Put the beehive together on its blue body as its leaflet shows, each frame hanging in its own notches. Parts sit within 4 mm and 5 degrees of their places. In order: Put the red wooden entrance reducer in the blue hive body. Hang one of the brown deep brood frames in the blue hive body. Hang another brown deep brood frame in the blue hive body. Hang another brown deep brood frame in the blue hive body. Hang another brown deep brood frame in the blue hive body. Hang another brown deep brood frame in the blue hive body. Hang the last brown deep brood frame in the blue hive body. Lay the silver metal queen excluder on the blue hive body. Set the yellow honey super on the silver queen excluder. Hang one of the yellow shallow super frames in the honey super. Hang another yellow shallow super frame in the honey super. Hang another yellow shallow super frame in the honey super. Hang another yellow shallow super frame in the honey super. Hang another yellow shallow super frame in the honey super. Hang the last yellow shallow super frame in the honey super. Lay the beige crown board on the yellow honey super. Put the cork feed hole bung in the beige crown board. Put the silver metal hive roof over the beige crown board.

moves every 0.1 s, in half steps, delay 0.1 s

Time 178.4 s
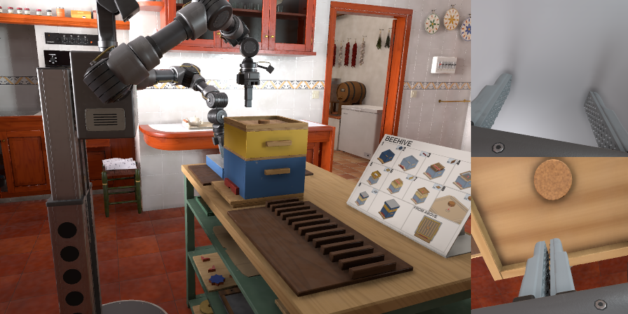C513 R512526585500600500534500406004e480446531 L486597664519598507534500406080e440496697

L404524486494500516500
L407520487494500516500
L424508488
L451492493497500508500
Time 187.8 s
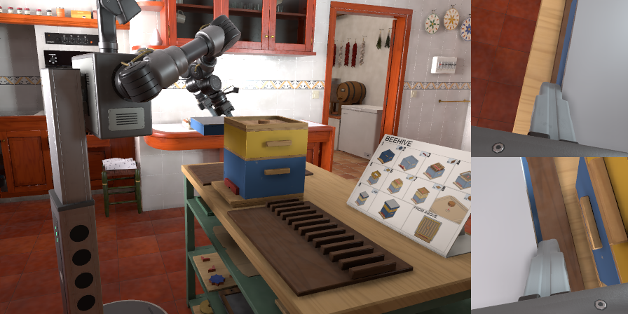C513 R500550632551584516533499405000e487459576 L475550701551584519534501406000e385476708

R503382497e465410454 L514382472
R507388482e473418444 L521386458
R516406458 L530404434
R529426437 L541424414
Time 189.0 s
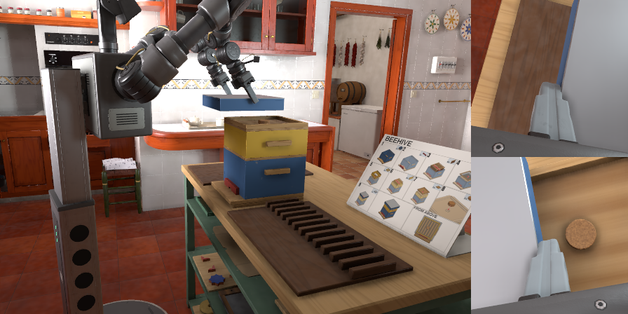C513 R521522593552584517533499405000e495437530 L496522663550584520535501406000e408453682

R545498410e519518389 L556496385
R544496413e516524388 L555496386
R544494411e517538385 L552496385
R542494411e513544387 L550494386
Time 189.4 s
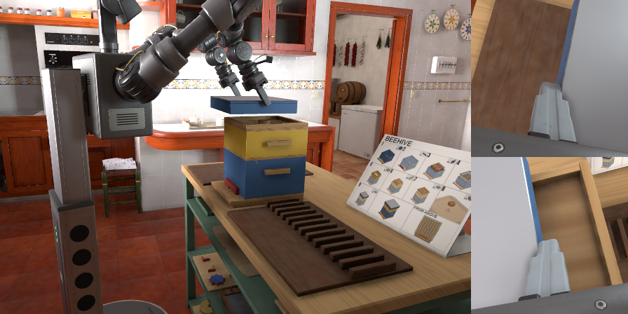C513 R531522574552584517533499406000e500441508 L506523643550584520535501406000e421453667

R540496417e506544395 L548494391
R536496427e499538409 L544494402
R527494447e495530430 L533496422
R515494469e495520454 L522494442
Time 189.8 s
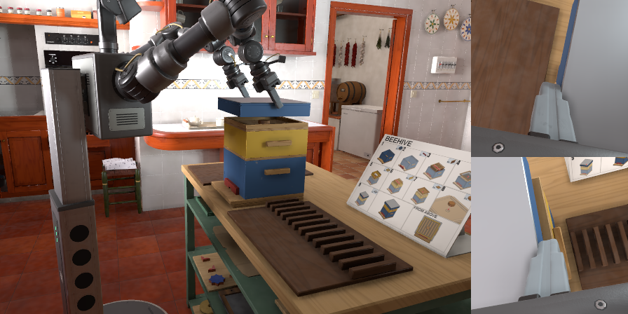C513 R541523555551584517533499406000e502451485 L516523624550584520535502406000e432455647

R505492491502498499500e497510477 L511494465
Re499502492
hold
hold
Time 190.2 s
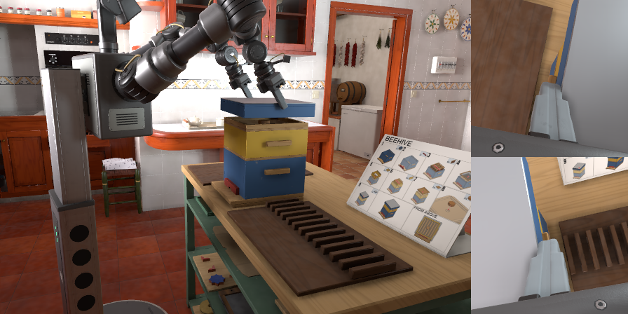C513 R542523552552584517533499406000e502453482 L517523622550584520535501406000e433455644

hold
R491508509 L502508484
R491520509 L499522483
R490528511 L498530486
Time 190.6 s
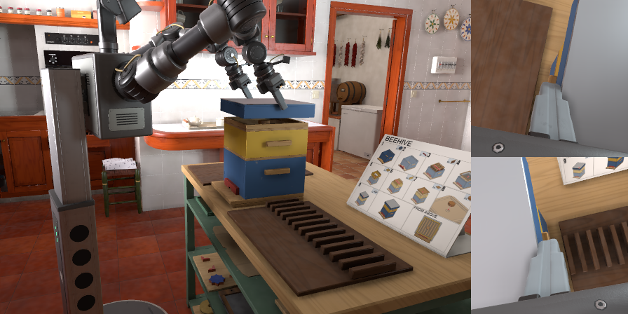C513 R542525552552584517533499406000e502454482 L517525622551584520535501406000e434457644

R492526512 L499528487
R492528512 L501528487
R494528511 L500530485
R493534510 L500536485
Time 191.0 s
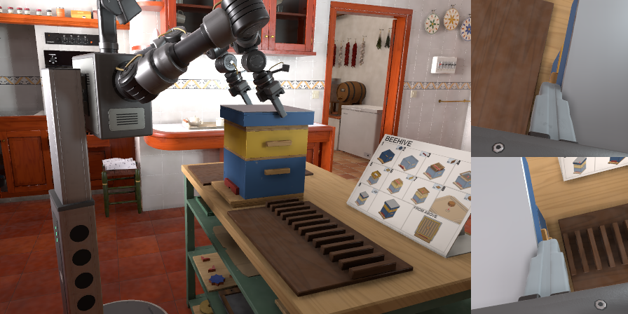C513 R542531552552584517533499405000e504456482 L517531622551584520535501406000e435459645

R493536510 L500538485
R491532510e509510505 L500532485
R492520512 L501522487
R492506512 L501508487
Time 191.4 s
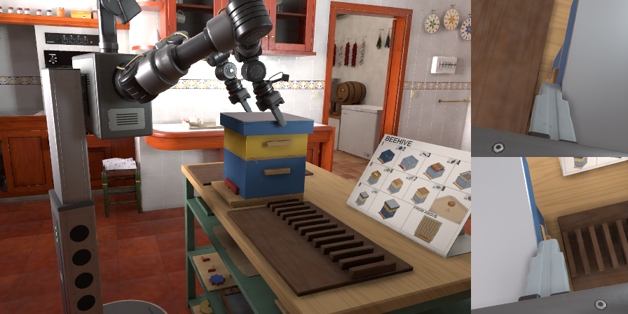C513 R542539552552584517533499406000e507460484 L517539622551584520535501406000e437464646

hold
hold
hold
R499500498 L498500496
R503500488 L493498510
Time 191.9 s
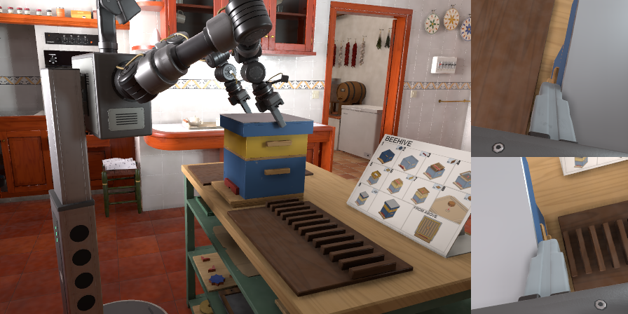C513 R542539552552584517533499406000e507460484 L516539622551584520535501406000e437465647

R510498469502498499500 L488496527
R518494452500498500540 L485492546500500500540e480486539
R527488433498500505540 L481488570498500505540
R534482419497500512540 L475484586496500511540
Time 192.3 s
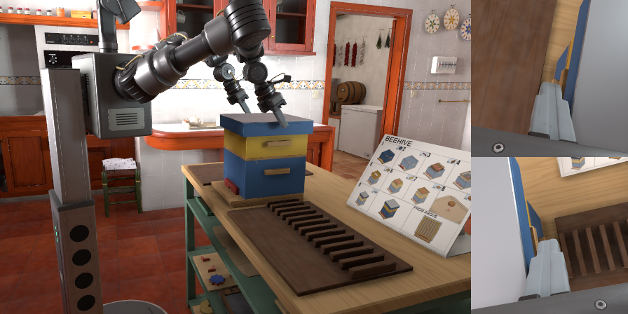C513 R544539547552584519534500406000e505464476 L515539626552584518534500406000e435464652

R533482417495500518540 L472484589492500517540
R531484427493500518540e480514459 L474484579493500518534
R522490446494500516500e487502482 L482488558494500516500
R516492462496500511500 L489492540497500512500
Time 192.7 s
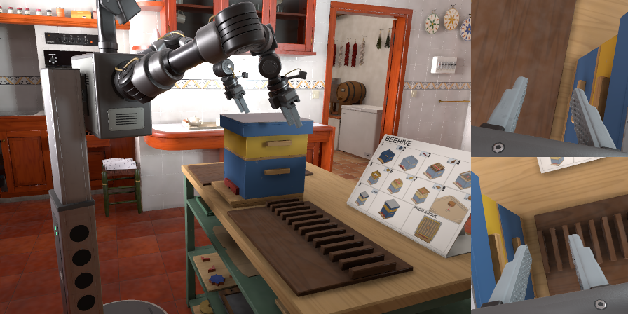C513 R551535530542590515534500406056e500469463 L509535644542589515534500406060e428461664

R508496479 L494496520
hold
hold
hold
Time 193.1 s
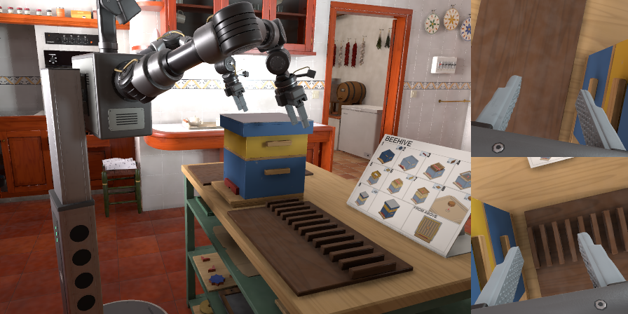C513 R553535527538591515534500406060e500470463 L508535647539591514534500406060e427461665

hold
hold
hold
R499500503
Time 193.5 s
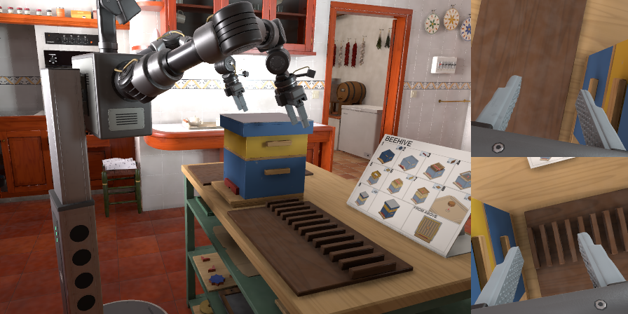C513 R553535527539591514534500406060e500469463 L508535647539591514534500406060e428461665

hold
hold
hold
hold
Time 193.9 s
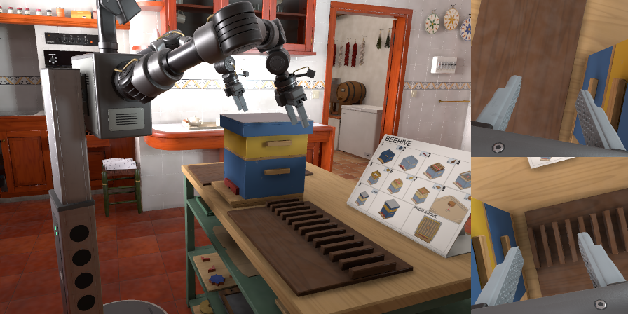C513 R552535527539591514534500406060e500469463 L508535647539591514534500406060e428461665

hold
hold
hold
hold
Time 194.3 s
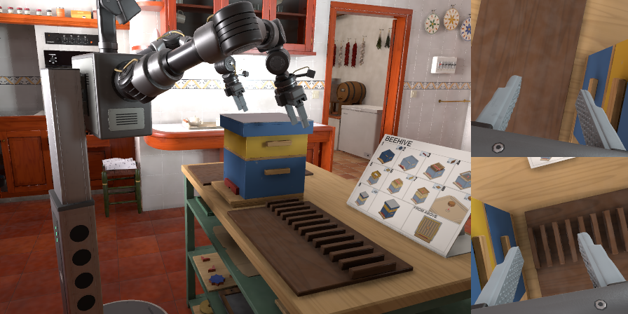C513 R552535527539591514534500406060e500469463 L508535647539591514534500406060e428461665

hold
hold
hold
hold
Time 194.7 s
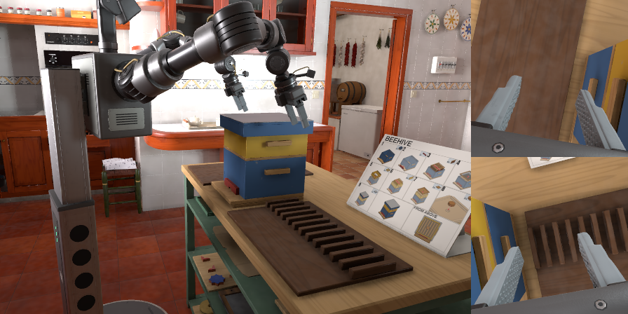C513 R552535527539591514534500406060e500469463 L508535647539591514534500406060e428461665

done
